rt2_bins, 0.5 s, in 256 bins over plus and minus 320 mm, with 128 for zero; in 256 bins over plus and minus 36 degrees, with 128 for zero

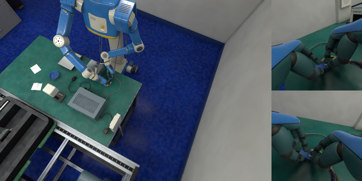R 387 168 23, -46 18 -87, 34 94 1, 0, tips 16 41 122, 21 54 124, 7 45 63. L 353 174 27, 46 -2 -89, -16 -98 -6, 4, tips 13 -33 124, 15 -60 126, 6 -45 62. Base. Camera 881 613 1297, -37 -12 -92, -40 92 5

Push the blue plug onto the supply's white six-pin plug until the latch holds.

0 128 128 128 128 128 128 253 127 129 127 128 127 127 128 128 128 128 128 128 128 129 128 255 128 128 128 128 128 128 128 128 128 128 128 128
